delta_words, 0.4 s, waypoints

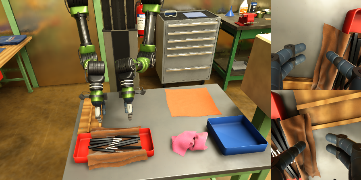R -193 629 751, 1 100 1, 0 -1 100, 37, tips 0 -27 146, 12 26 147, -12 26 147. L -53 630 765, 0 100 -3, 13 -3 -99, 38, tips 0 28 146, 12 -27 147, -12 -27 147. Base. Camera 1560, -2 54 84, 100 4 0

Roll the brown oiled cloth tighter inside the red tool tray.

R left 5 up 6 near 21 tipaway 0 open 13t500493500i500507500m500507500 L right 5 up 7 near 23 tipaway 0 open 12t500506500i500494500m500493500 B500500500
